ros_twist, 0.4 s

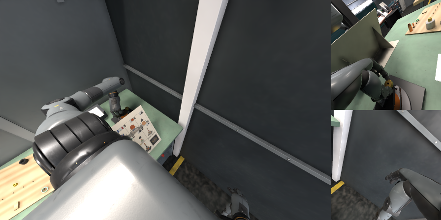R 293 -198 834, 1 1 -100, 100 0 1, 96, tips 17 -13 122, 29 106 123, 6 107 125, -18 107 121. L 246 614 901, 0 0 -100, 57 82 0, 7, tips 17 -31 123, 25 -62 125, 6 -45 63, -14 -43 56. Base. Head 40 52. Camera 108 50 1544, 48 40 -78, 64 -77 0

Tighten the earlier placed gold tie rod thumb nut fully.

right_twist: {linear: {x: 0.000, y: 0.000, z: 0.000}, angular: {x: 0.00, y: 0.00, z: 0.00}}
right_gripper: {position: 0.096}
right_thumb: {thumb_x: 0.000, thumb_y: 0.000, thumb_z: 0.000}
right_index: {index_x: 0.000, index_y: 0.000, index_z: 0.000}
right_middle: {middle_x: 0.000, middle_y: 0.000, middle_z: 0.000}
right_ring: {ring_x: 0.000, ring_y: 0.000, ring_z: 0.000}
left_twist: {linear: {x: -0.002, y: 0.001, z: 0.000}, angular: {x: 0.00, y: 0.00, z: 0.00}}
left_gripper: {position: 0.009}
left_thumb: {thumb_x: -0.013, thumb_y: 0.090, thumb_z: 0.039}
left_index: {index_x: 0.008, index_y: -0.085, index_z: 0.043}
left_middle: {middle_x: 0.000, middle_y: 0.000, middle_z: 0.000}
left_ring: {ring_x: 0.000, ring_y: 0.000, ring_z: 0.000}
cmd_vel: {linear: {x: 0.000, y: 0.000}, angular: {z: 0.000}}
head: {pan: 0.00, tilt: 0.00}
